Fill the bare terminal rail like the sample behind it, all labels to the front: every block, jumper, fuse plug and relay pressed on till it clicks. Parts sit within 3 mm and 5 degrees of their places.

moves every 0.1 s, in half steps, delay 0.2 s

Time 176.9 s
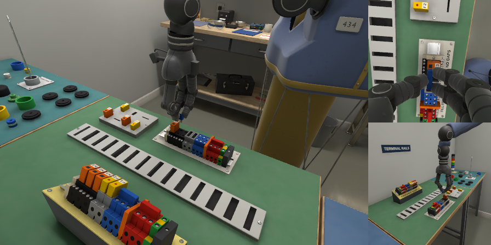C535 R503577372501600502552498586004t500487676i515513678m485513678e471441462

R545530479
R521524491
R507510499
hold
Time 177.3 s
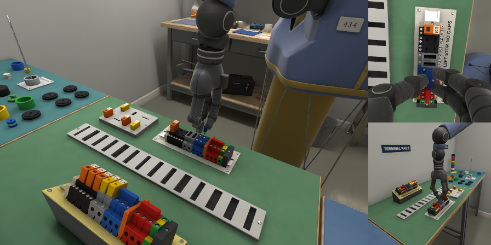C535 R518582365501600502552498586004t500487676i515513678m485513678e474437445

R503496500
hold
hold
hold
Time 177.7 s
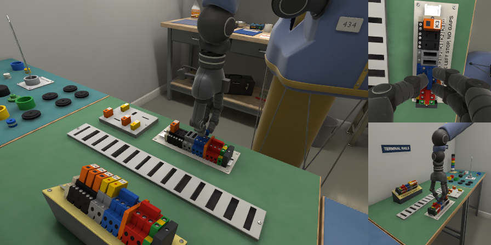C535 R519584365502600502552498586004t500487676i515513678m485513678e474438444

R503502500500502500500
R503506500
R503506500
R503504500
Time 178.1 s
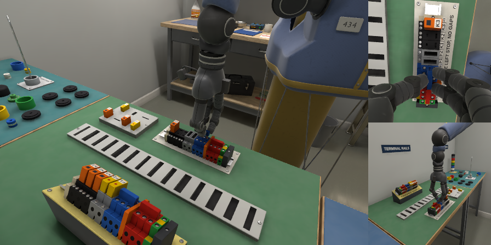C535 R519584365502600502552498585004t500487676i515513678m485513678e474438443

R503502500
R503502500
R504502502
R503504503
